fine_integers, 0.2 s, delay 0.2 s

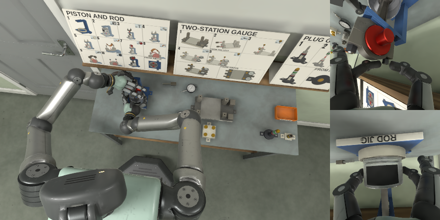R 561 60 56, 87 0 -50, 0 100 0, 77, tips 0 -52 145, 23 78 145, 0 43 145, -23 77 145. L 600 54 217, 38 -60 -70, 78 61 -10, 15, tips 0 18 129, 23 -91 139, 0 -15 131, -23 -87 141. Base. Camera 156 -157 1307, 27 3 -96, 12 -99 0
56119,5957,5638,11,20895,-61,7699,0,-5180,14477,2303,7783,14533,0,4289,14494,-2303,7729,14518,60040,5397,21718,10135,21973,-5534,1544,0,1800,12918,2303,-9105,13862,0,-1513,13092,-2303,-8705,14129,0,0,0

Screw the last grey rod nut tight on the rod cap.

56056,5980,5672,3,20893,-59,6193,0,-3784,14483,2303,7839,14502,0,2266,14154,-2303,7804,14530,59984,5295,21667,3975,23433,-3007,1474,0,1701,12918,2303,-10217,12933,0,-1465,13084,-2303,-10025,13148,-8,1,4
